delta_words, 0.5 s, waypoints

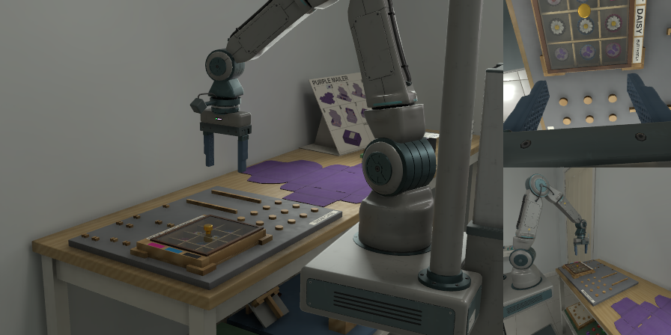R -58 376 1492, 0 100 0, -82 0 57, 80. Base. Camera 1374, 0 25 97, 100 0 0

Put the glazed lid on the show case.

R right 3 up 8 away 4 tipaway 0 B500500500
